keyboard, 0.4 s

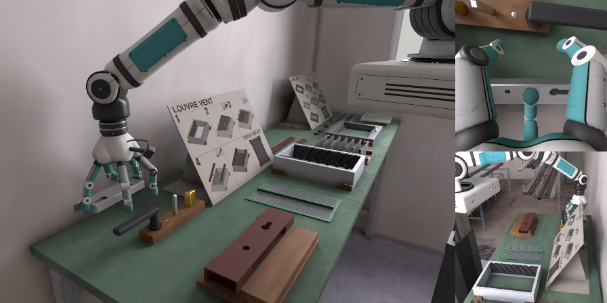R -248 340 673, 3 100 -2, -99 3 -16, 105, tips 0 -73 147, 70 -23 147, 53 69 147, 12 -17 93, -82 -29 147. Base. Camera 423, 0 32 95, 100 -1 0

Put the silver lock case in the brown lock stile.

> d46 r37 s15 q17 x15
